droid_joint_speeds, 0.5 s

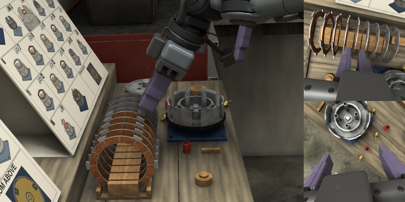R joints -13 -6 3 103 -45 -74 -10, 384 -128 152, 22 26 -94, 77 -64 0, 94. L joints 15 17 -45 83 -3 -61 50, 528 104 137, 50 0 -87, 0 -100 0, 16. Torso joints 786. Base. Camera 472 873 468, 6 -92 -40, -100 -5 -5

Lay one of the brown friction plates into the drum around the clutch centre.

[0.00, 0.00, 0.00, 0.00, 0.00, 0.00, 0.00, 0.00, 0.03, -0.03, -0.01, -0.11, 0.02, 0.07, 0.00, 0.85, 0.000, 0.000, 0.000, 0.000]
